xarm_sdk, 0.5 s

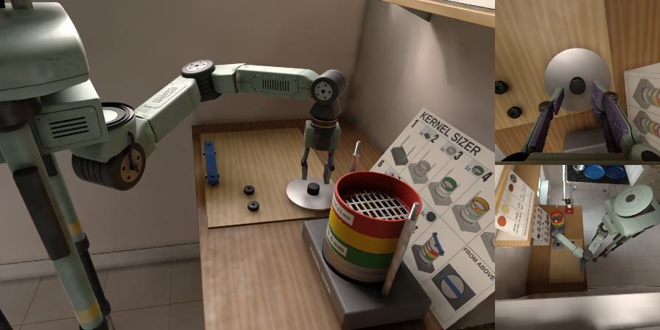R 720 -102 84, 0 1 -100, 82 -58 0, 46. Base. Camera 176 -667 593, 42 73 -54, 87 -49 1
arm.set_servo_cartesian([719.7, -102.5, 83.7, -179.8, -0.3, 54.7])
arm.set_gripper_position(329)
base.move(0.0, 0.0, 0.0)

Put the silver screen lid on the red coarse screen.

arm.set_servo_cartesian([720.1, -102.5, 68.2, -179.9, -0.4, 54.7])
base.move(-0.1, 0.1, 0.0)
